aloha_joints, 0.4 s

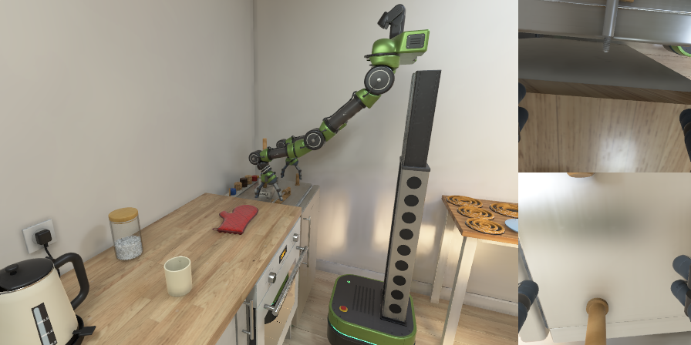R joints -1 39 37 0 -115 2, 602 -216 941, 1 -2 -100, 100 -1 1, 116, tips 0 -67 146, 12 66 147, -12 66 147. L joints 0 39 37 0 -116 0, 600 220 945, 0 0 -100, -100 0 0, 126, tips 0 75 145, 12 -74 147, -12 -74 147. Torso joints 816. Base. Camera 58 1584 1513, 39 -88 -28, -92 -40 -1
[-0.001, 0.679, 0.646, 0.000, -2.022, 0.001, 1.00, 0.000, 0.075, 0.145, 0.012, -0.074, 0.147, -0.012, -0.074, 0.147, -0.014, 0.678, 0.639, 0.001, -2.000, 0.026, 0.92, 0.000, -0.067, 0.146, 0.012, 0.066, 0.147, -0.012, 0.066, 0.147, 0.816, 0.000, 0.000, 0.000]

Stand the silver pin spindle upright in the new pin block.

[0.000, 0.676, 0.654, 0.000, -2.026, 0.001, 1.00, 0.000, 0.075, 0.145, 0.012, -0.074, 0.147, -0.012, -0.074, 0.147, -0.119, 0.612, 0.718, -0.004, -1.905, 0.208, 0.67, 0.000, -0.050, 0.146, 0.012, 0.049, 0.147, -0.012, 0.049, 0.147, 0.816, 0.000, 0.000, 0.000]
